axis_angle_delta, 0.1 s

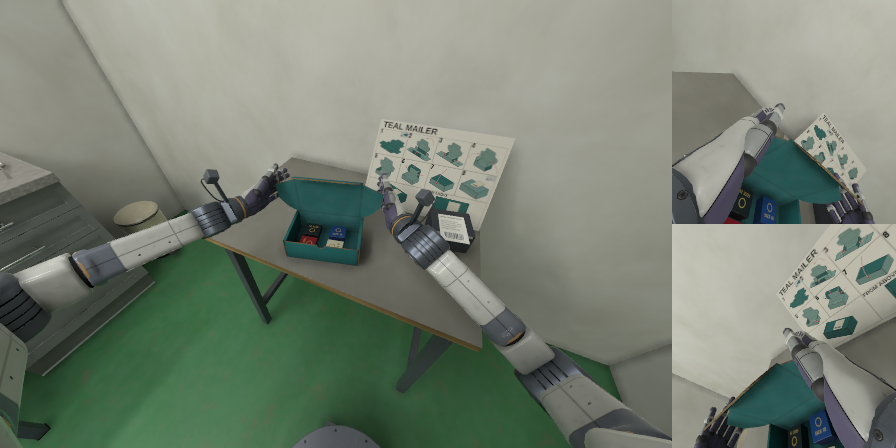R 624 -68 987, 49 87 -5, 87 -49 -8, 30, tips 55 104 75, 27 143 97, 4 153 102, -18 145 97, -40 124 84. L 657 114 986, 16 -99 -5, -98 -16 9, 29, tips 56 -104 74, 27 -143 97, 5 -153 102, -17 -145 97, -40 -124 84. Base. Head 0 43. Camera 133 -1 1341, 73 0 -68, -1 -100 0

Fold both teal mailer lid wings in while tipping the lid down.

right position: -0.6 1.1 -0.1; rotation: 0.00 0.00 -1.00 4.0; thumb: 0.1 0.0 0.0; index: -0.1 -0.1 0.1; middle: 0.0 0.0 0.0; ring: 0.0 -0.1 0.0; little: 0.0 -0.1 0.1
left position: -1.1 -0.8 -0.1; rotation: -0.14 0.00 0.99 3.5; gripper: 3.0; index: 0.0 0.0 0.0; middle: 0.0 0.0 0.0; ring: 0.0 -0.1 0.0; little: 0.0 0.1 0.2
base: 0.0 0.0 0.0
